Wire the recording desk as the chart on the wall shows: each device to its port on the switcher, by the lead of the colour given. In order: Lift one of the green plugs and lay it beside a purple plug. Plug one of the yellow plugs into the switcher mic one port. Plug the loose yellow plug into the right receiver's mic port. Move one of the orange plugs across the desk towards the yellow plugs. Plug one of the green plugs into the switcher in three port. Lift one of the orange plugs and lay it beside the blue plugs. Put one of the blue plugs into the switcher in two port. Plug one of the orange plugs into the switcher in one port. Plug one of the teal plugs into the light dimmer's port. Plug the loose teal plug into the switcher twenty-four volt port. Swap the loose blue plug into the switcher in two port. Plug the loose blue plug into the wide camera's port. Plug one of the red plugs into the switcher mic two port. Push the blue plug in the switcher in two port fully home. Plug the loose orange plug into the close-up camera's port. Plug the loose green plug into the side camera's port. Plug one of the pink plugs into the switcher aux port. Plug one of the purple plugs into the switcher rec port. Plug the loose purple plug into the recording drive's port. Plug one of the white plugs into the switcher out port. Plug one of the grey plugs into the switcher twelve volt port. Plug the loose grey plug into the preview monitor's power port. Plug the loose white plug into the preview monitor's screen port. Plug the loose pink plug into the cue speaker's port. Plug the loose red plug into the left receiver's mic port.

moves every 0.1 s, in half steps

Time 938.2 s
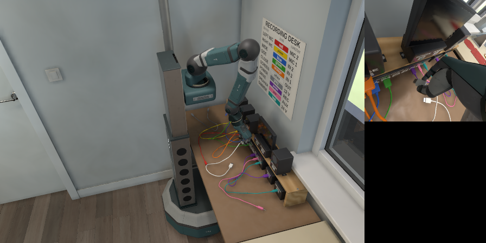C537 R563773549492597523562523425007t515532624i515563625m507545562e562630543

hold
Rt501508498
hold
R498502501
R488514507499506496500
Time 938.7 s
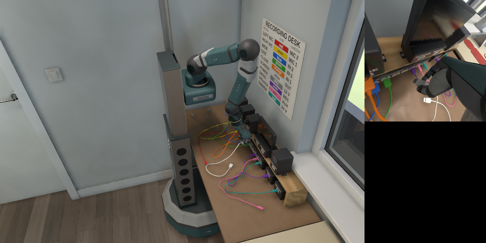C537 R563773549492597523562523425007t515532624i515563625m507545562e562630543

R481526512500512492500
R477528511499518487500t501509498i501491498
R477524509498522483500i501492498
R478522507496526481500
